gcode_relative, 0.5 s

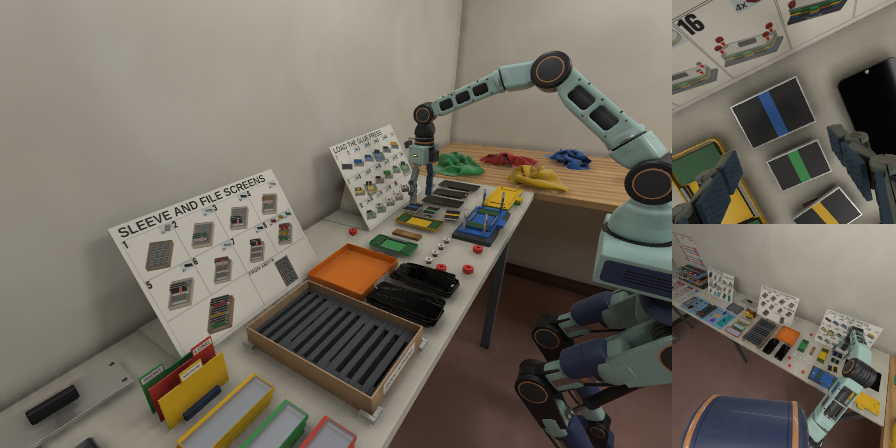R 633 -32 888, 0 0 -100, -17 -99 0, 85. Base. Camera 159 1088 1360, 55 -71 -44, -80 -59 -5

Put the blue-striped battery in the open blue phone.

G91 G1 X23.0 Y-1.6 Z0.1 A0.0 B-0.1 C8.1 S85.5
